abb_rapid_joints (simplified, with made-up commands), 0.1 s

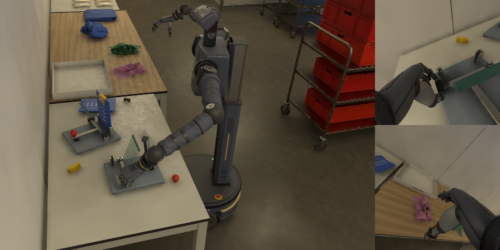R joints 104 124 -68 128 99 -69 7, 320 -480 1123, 26 0 -97, 97 0 26, 96, tips 15 -12 123, 21 106 124, 4 106 125, -13 107 122, -28 104 102. L joints 99 93 -120 64 132 -41 -24, 436 683 864, 10 -30 -95, -94 -33 1, 18, tips 16 -25 124, 15 -71 125, 7 -45 63, -10 -43 56, -22 -42 51. Torso joints 652. Base. Camera 271 1880 1986, -6 -82 -56, -100 3 5
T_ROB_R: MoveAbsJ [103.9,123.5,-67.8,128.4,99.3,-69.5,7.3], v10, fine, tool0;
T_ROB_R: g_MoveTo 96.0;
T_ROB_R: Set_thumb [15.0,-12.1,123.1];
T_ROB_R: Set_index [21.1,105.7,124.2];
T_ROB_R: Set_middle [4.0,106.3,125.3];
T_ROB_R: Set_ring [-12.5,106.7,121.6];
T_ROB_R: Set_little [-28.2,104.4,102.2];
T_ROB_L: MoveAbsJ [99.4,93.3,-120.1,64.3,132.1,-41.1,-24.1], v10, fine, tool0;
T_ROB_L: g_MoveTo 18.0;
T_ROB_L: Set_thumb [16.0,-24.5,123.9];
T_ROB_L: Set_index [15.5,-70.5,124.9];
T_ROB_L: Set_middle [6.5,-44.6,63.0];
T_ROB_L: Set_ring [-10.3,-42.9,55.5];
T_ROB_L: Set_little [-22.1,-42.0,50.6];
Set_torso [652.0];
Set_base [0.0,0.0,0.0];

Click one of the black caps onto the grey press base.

T_ROB_R: MoveAbsJ [103.7,123.1,-67.6,128.5,99.0,-69.6,7.9], v20, fine, tool0;
T_ROB_R: Set_thumb [14.9,-12.0,123.1];
T_ROB_R: Set_ring [-12.6,106.7,121.6];
T_ROB_L: MoveAbsJ [98.1,91.2,-122.7,61.6,139.0,-40.7,-30.2], v150, fine, tool0;
T_ROB_L: g_MoveTo 2.6;
T_ROB_L: Set_thumb [19.5,-62.2,107.9];
T_ROB_L: Set_index [21.3,-32.7,107.9];
T_ROB_L: Set_middle [6.5,-44.6,62.9];
T_ROB_L: Set_ring [-10.4,-43.2,55.2];
T_ROB_L: Set_little [-21.7,-42.0,50.6];
